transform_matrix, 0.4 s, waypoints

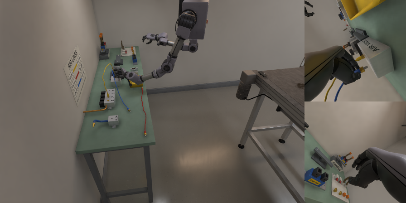R 520 -331 230, 66 -33 -67, 75 24 62, 30, tips 15 25 125, 22 69 126, 5 70 126, -11 40 66, -27 37 59. L 652 211 102, 97 18 -17, -19 98 -1, 9, tips 15 -33 124, 21 -56 126, 5 -57 125, -12 -43 55, -28 -41 50. Base. Camera -93 1525 904, 23 -76 -60, -96 -27 -4
right matrix: 0.042 0.746 0.664 0.520 0.913 0.241 -0.329 -0.331 -0.406 0.620 -0.671 0.230; gripper: 0.030; thumb: 0.015 0.025 0.125; index: 0.022 0.069 0.126; middle: 0.005 0.070 0.126; ring: -0.011 0.040 0.066; little: -0.027 0.037 0.059
left matrix: -0.163 -0.185 0.969 0.652 -0.039 0.983 0.181 0.211 -0.986 -0.008 -0.167 0.102; gripper: 0.009; thumb: 0.015 -0.033 0.124; index: 0.021 -0.056 0.126; middle: 0.005 -0.057 0.125; ring: -0.012 -0.043 0.055; little: -0.028 -0.041 0.050
base: 0.000 0.000 0.000

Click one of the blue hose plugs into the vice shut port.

right matrix: 0.043 0.746 0.664 0.520 0.913 0.241 -0.329 -0.331 -0.406 0.620 -0.671 0.230
left matrix: -0.162 -0.185 0.969 0.651 -0.039 0.983 0.181 0.211 -0.986 -0.008 -0.167 0.100; gripper: 0.000; thumb: 0.018 -0.047 0.119; index: 0.020 -0.043 0.121; middle: 0.005 -0.055 0.124; ring: -0.012 -0.044 0.055
